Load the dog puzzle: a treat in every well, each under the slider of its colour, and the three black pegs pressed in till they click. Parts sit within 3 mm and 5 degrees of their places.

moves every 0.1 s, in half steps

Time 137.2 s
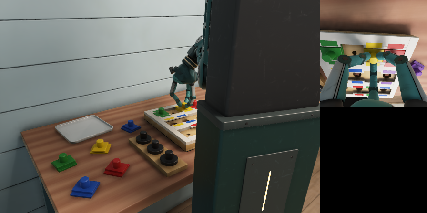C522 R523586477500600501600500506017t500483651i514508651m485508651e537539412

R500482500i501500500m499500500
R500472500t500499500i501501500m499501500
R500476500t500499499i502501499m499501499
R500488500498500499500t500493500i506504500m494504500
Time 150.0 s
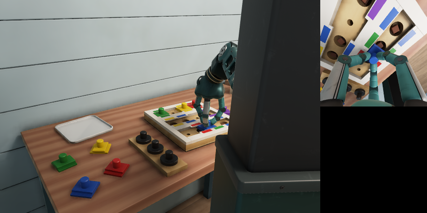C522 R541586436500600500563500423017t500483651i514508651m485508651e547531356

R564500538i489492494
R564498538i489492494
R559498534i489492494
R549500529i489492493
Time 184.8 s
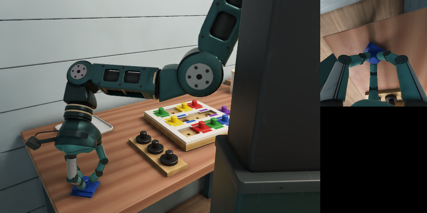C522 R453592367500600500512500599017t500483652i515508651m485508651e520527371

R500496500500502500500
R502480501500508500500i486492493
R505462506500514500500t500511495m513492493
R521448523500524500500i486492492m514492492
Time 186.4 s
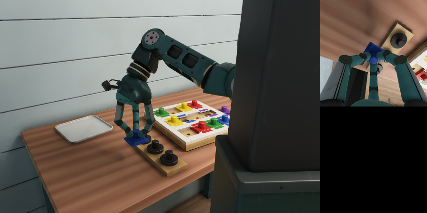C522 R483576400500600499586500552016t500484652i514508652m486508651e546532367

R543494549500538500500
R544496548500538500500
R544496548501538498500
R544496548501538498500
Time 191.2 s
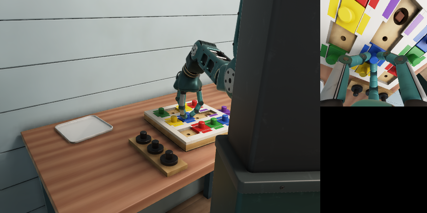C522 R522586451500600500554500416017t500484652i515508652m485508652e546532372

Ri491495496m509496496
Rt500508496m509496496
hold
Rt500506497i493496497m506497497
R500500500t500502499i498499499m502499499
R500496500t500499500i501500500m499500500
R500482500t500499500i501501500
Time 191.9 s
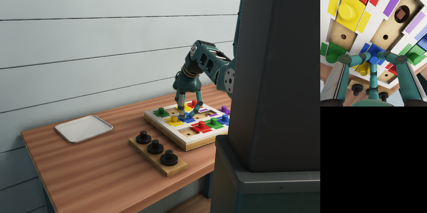C522 R522586451500600500554500416019t500483652i516509652m484509652e546532372

R504466505t500498500i501501500m499501500
R526462519t500498500i502501500m498501500
R551468535t500493500i506503500m494504500
R567486550t500489500i509505500m491505500
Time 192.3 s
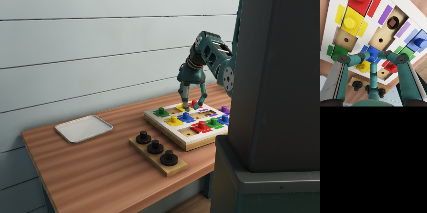C522 R528579455500600500554501416025t500479652i518510652m482510652e546532375

R575504556
R578514556i505503500
R579516554
R579516554501498498500m499501500
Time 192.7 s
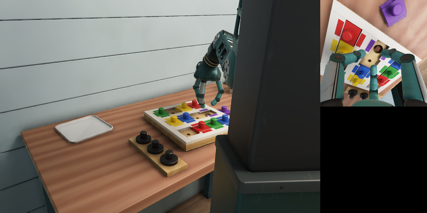C522 R544581467499600500554500416042t500470652i525515652m475514652e549530387

R577516554
R577518554
R571518552
R553518539
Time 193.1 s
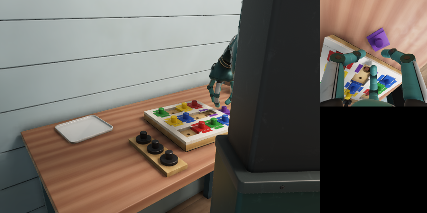C522 R561585479500600500555500416043t500470652i526515652m474515652e555525400

R537518525
R517512510
hold
hold
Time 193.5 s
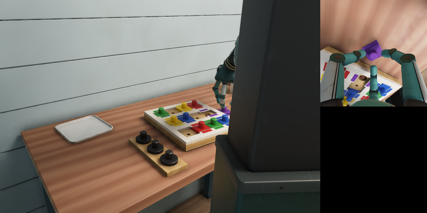C522 R566587482500600500555500416043t500470652i526515652m474515652e558522404

hold
hold
R500510500t500504500i496498500m504498500
R498522499t500510500i491495500m509495500
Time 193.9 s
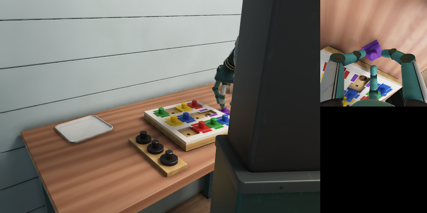C522 R566588482500600500554500416042t500471652i525515652m475515652e558522404

R498524499t500511500i490494500m509495500
R500518500i493496500m507496500
Rt500503499i494497498m505497498
R500504500t500501500i499499500m501500500
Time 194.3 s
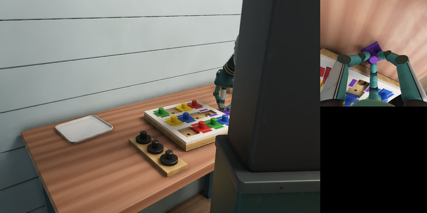C522 R565592482500600500554500416021t500481652i516509652m484509652e558522404

Ri498499500m501499500
Rt500507498i491495496m508495497
Rt500511495i486492492m514492493
Rt500508496i489494494m511494494
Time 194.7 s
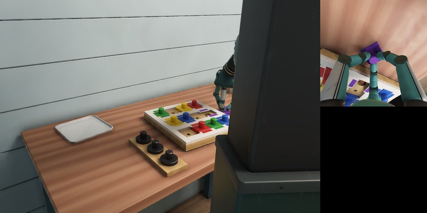C522 R565592482500600500555500416017t500483651i514508651m486508651e558522404

Rt500509496i488493493m512493494
Rt500509496i487493493m512493493
hold
Rt500510495
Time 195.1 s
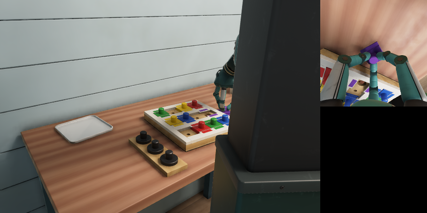C522 R565592482500600500555500416017t500483651i514508651m486508651e558522404

Ri486492492m513493493
R500496500
R497476498500496500500t500511495i485491492m514492492
R490456493500490500500i485491491
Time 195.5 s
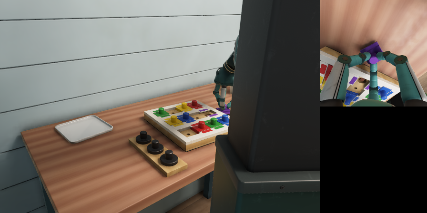C522 R565589482500600501556500417016t500483651i514508651m486508651e558522404

R466448475499480502500
R441448456499472502500t500512494i484490490m516491491
R423466443500466500500t500513493i482490489m517490490
R414486434498464499500
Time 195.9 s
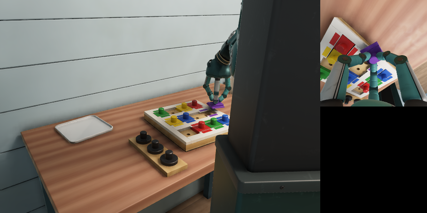C522 R552580472500600501573500432016t500483651i514508651m486508651e554526396

R413500433497464500500
R416504438499468502500
R433508450499476502500
R455510464500484500500
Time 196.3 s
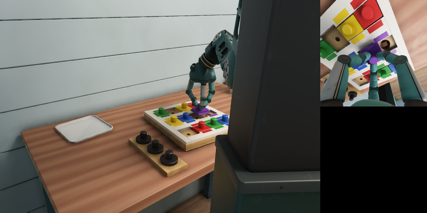C522 R536581459500600500586500449016t500483651i514508651m486508651e548530385

R476508482500492500500
hold
R502500501499500502500
hold
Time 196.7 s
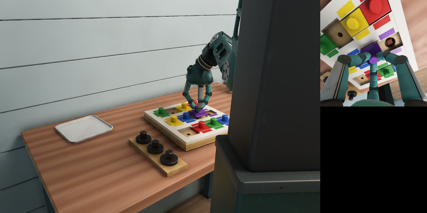C522 R534582458500600500587500450016t500483651i514508651m486508651e548530383

hold
hold
R503502500
R503508500
R502510501
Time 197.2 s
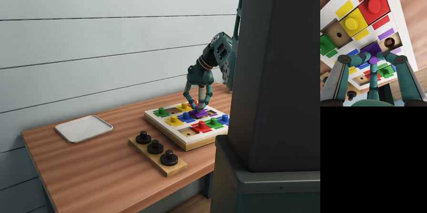C522 R534582458500600500587500450016t500483651i514508651m486508651e548530383

R500512500
R500510500
R500510500
R500510500
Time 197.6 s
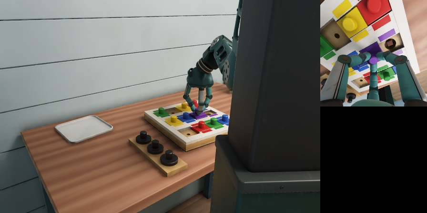C522 R534585458500600500587500450016t500483651i514508651m486508651e548530383

R500510500
hold
hold
hold
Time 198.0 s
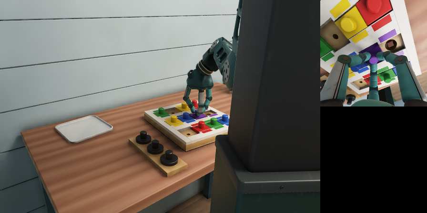C522 R534586458500600500587500450016t500483651i514508651m486508651e548530383

R511500506
R525500513502500501500
R538498523
R545498526
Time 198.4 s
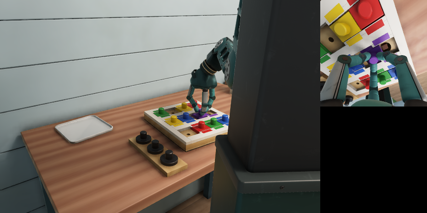C522 R539586461499600501587501450016t500483651i514508651m486508651e549530386

R542500524
R531500518
R516500509
hold
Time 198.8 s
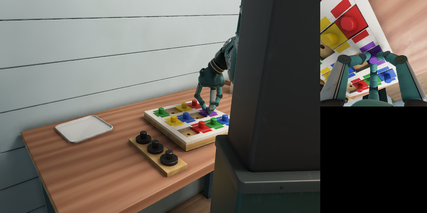C522 R546586465499600500587501450016t500483651i514508651m486508651e551528390

hold
R500498500t500510496i487492493m513492493
R500494500t500503499i495497498m505497498
R500476500t500499500i501500500m499500500
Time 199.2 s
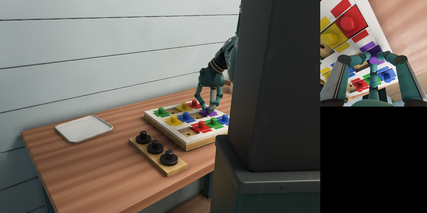C522 R546586465500600500587501450017t500483652i514508652m486508651e551528390

R496458495500498500500
R479454465500488500500t500499499i501501499m499501499
R461466429500476500500t500493501i507504501m493504501
R450484410500468500500t500489501i511506501m489506501
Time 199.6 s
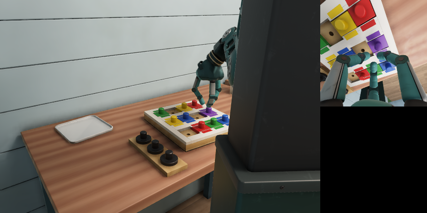C522 R542577457500600501591501458022t500480651i516509651m484509651e550530385

R445500407498464499500t500490501
R445506407498462499500
R448508409499462502500
R450508410499462502500m498501500
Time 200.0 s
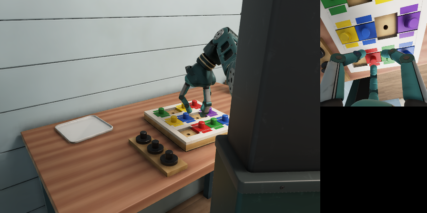C522 R530578437500600501599500485042t500470652i525515652m475514652e548532369

R451506411499462502500
R451506411498462499500
R448508412498462499500i501500500
R448508412499464502500
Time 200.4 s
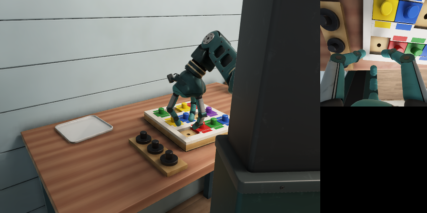C522 R519579417501600501599499514043t500470652i526515652m474515652e550531356

R448508409499464502500
R448508406499464502500
R448510409499468502500
R459514427499476502500
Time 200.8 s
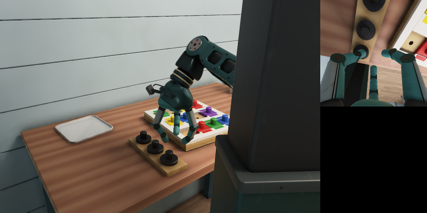C522 R508581397501600501592499539044t500470652i526515652m474515652e559529348

R471516451499484502500
R485510476499492502500
R495504494
hold
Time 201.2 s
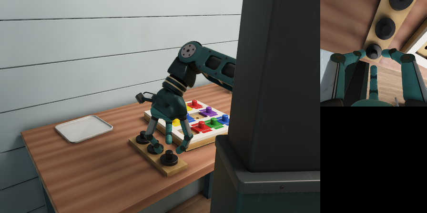C522 R504583391500600501588500547044t500470652i526515652m474515652e563529348

hold
R500512500t500502500i498499500m501499500
R503522500t500508500i493496500m506496500
R503524500t500511500i490494500m509495500
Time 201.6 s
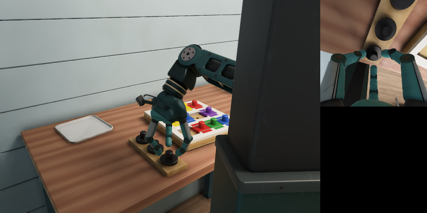C522 R505586391500600500589500546039t500473652i524514652m475514652e562529348

R500520500500498500500t500512500i490494500m510495500
Rt500505500i495497500m509495500
Rt500504500i495497500m504498500
R500500500t500501500i499499500m501500500
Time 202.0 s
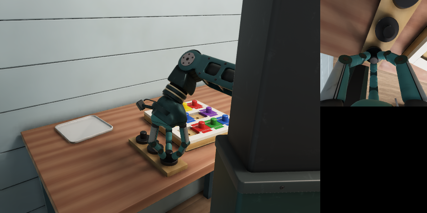C522 R505588391500600500588500547019t500483653i516509653m484509653e562529348

Rt500511495i486492492m512493493
Rt500519489i476486483m523487484
Rt500518490i477487484m522487485
Ri478487486
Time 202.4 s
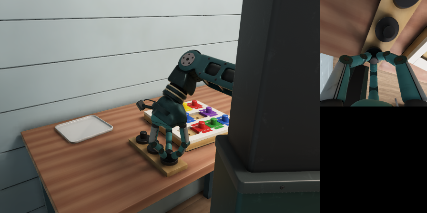C522 R505588391500600500588500547015t500485651i514508652m485509651e562529348

Rt500519489i476486483m524486484
Ri475485482m525486483
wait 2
R502480504500502500500t500520489i474485482m525485483
R506464515500506500500
R521464543500514500500
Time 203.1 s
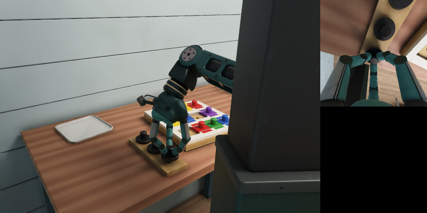C522 R505584392500600501589500545015t500486651i514508652m485509651e562529348

R535470571498520499500
R543480587498524499500t500521488i473484480m527484481
R546488592500528500500t500523486i470483477m530483478
R548494593500528500500t500526483i467481473m533481474
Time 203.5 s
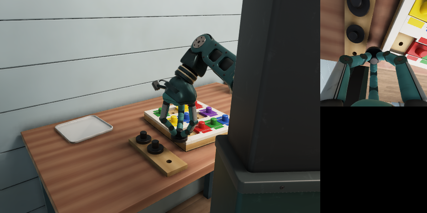C522 R514580409499600500596501529015t500486651i514508652m485509651e552531352

R544496588501524498500t500527482i466480471m534480472
R535502571501518498500
R524506548501512498500
R514504525501506498500t500525484i467481473m532481474
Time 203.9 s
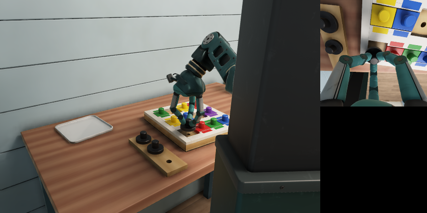C522 R521580424499600500599501515015t500486651i514508651m485508651e548532363

R504500508t500519489i473485481m526485482
hold
hold
R497502500
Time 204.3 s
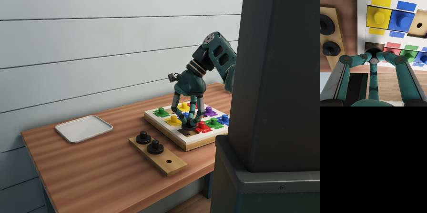C522 R522580425500600500599500514015t500486651i514508652m485509651e548532363

R497506500
R497514500
R498518499
R498518499
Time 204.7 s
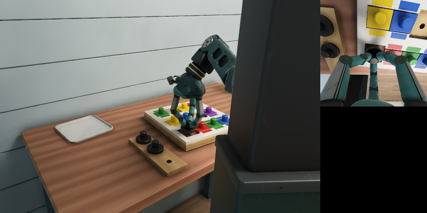C522 R521583426500600500599500514015t500486651i514508652m485509651e548532363

R500516500
R500516500
R500514500
R500520500t500523487i470483477m530483478
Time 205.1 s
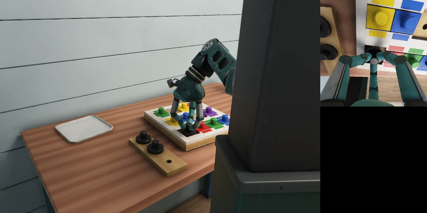C522 R521585426500600500599500514015t500486651i514508651m485509651e548532363

R500524500t500526484i466481473m533481474
R500518500t500528481i463480468m536480470
Rt500529481
hold
Rt500528481
Rt500522487i471483479m529484480
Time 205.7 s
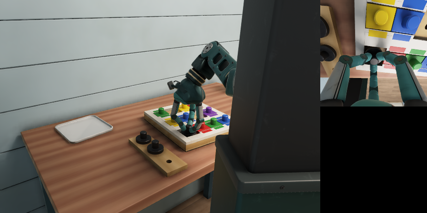C522 R522587425500600501599500514014t500486651i514508651m485509651e548532363

R499508502t500508497i489494495m511494495
R499504502t500499500i500500501m500500501
R499502502t500499500i501500500m499500500
R499500502t500499499i501501499m499500499
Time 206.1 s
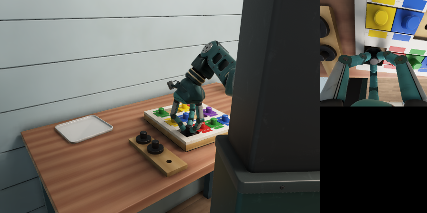C522 R521586426500600500599500514019t500484651i515509652m483510652e548532363

R500484500t500498499i501501499m499501499
R495466496t500494500i505503500m496502500
R473462480t500488501i510506500m490506500
R448470459t500489502i509505501m492505501
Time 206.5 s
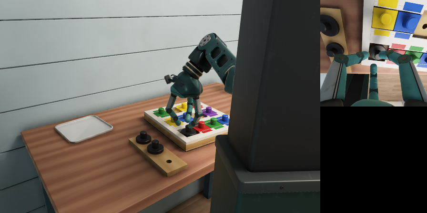C522 R517580423500600500599500514035t500475651i522513652m477513651e548532362

R431486446m495503501
R424504441t500497501
R424514441t500498500
R431516446
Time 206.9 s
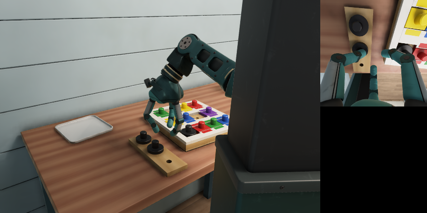C522 R502581410501600500599499514043t500470652i525515652m474515652e552531357

R447518458
R463518473
R481512486
hold
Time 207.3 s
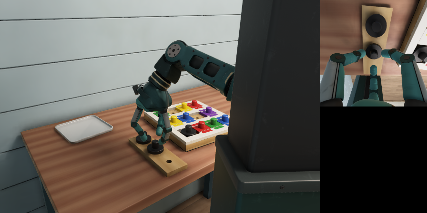C522 R495584405500600500599500514043t500470652i525515652m474515652e555531357

hold
hold
hold
R499510502500502500500t500502500i498499500m502499500
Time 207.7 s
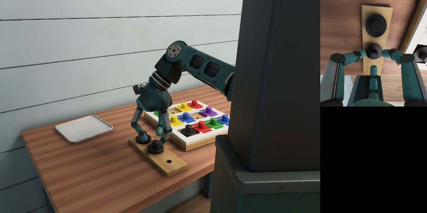C522 R495584405500600500599500514043t500470652i525515652m474515652e555531357

R500520503t500508500i493496500m507496500
R502522501t500512500i490494500m510494500
R500518500t500512500i490494500m510494500
R500510500t500503499i495497498m505497498
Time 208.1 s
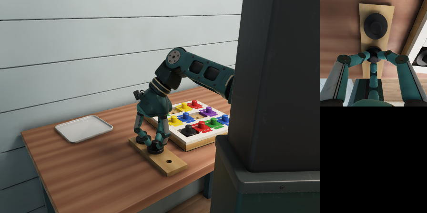C522 R495588405500600500599500513020t500482652i516509653m483510653e555531357

Rt500513493i482490490m518490490
Rt500507497i492495496m508495496
Rt500518492i479488487m522487487
R500498500t500528484i467481474m534481474
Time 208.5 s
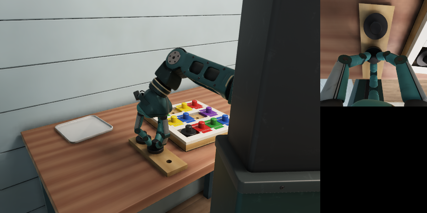C522 R495588405500600500599500513016t500484651i514508651m486508651e555531357

R503482502t500531480i464479469m537479468
R507464510t500530480m536479469
R525458536500502500500i465480470
R545460561
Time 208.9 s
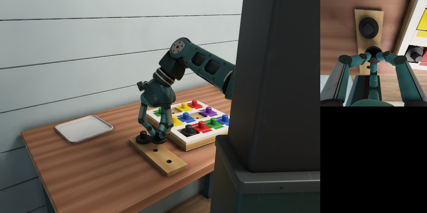C522 R499581410499600500599500513015t500484651i513507651m486508651e553531358

R557468575500502500500
R559476581500504500500
R561480582
R560482580500504497500
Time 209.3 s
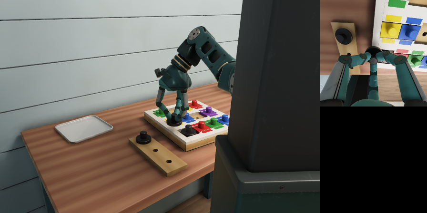C522 R512576428499600500599501510015t500484651i513507651m486508651e548532366

R560482580500504497500
R560480580501504498500
R559482581501504498500
R559488581501504498500
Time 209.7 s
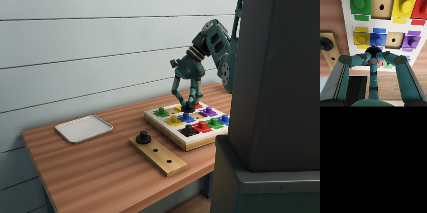C522 R525572445500600500600500507015t500485651i513507651m486508651e546531381

R557506577500504500500
R552526568
R533540542501502498500
R516540519
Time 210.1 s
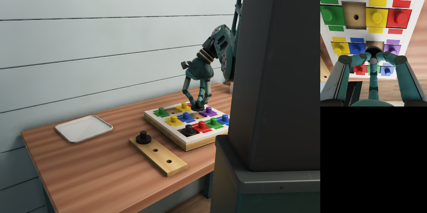C522 R534578458499600500600501505015t500485651i513507651m486508651e549528393

R502526504
R498508499
hold
R500500500
